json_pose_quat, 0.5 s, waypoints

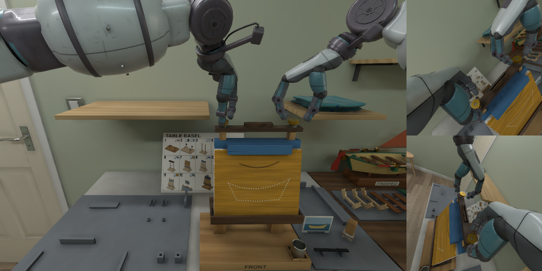R 759 -261 1265, 0 -1 -100, 55 83 -1, 38, tips 21 29 153, 34 87 154, 9 87 154. L 758 -59 1261, 3 0 -100, -95 30 -3, 38, tips 22 -29 154, 34 -87 155, 9 -88 155. Base. Head 0 20. Camera 243 0 1389, 94 0 -34, 0 -100 0
{"right": {"position": [0.759, -0.261, 1.265], "rotation": [0.003, 0.288, 0.958, -0.006], "gripper": 0.038, "thumb": [0.021, 0.029, 0.153], "index": [0.034, 0.087, 0.154], "middle": [0.009, 0.087, 0.154]}, "left": {"position": [0.758, -0.059, 1.261], "rotation": [0.011, -0.591, 0.807, -0.008], "gripper": 0.038, "thumb": [0.022, -0.029, 0.154], "index": [0.034, -0.087, 0.155], "middle": [0.009, -0.088, 0.155]}, "base": [0.000, 0.000, 0.000], "head": [0.001, 0.350]}

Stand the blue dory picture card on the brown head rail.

{"right": {"position": [0.766, -0.289, 1.313], "rotation": [0.016, 0.407, 0.913, 0.013], "gripper": 0.029, "thumb": [0.022, 0.036, 0.152], "index": [0.034, 0.082, 0.154], "middle": [0.008, 0.082, 0.154]}, "left": {"position": [0.735, -0.025, 1.287], "rotation": [0.049, -0.666, 0.741, -0.068], "index": [0.034, -0.086, 0.155]}, "head": [-0.002, 0.351]}
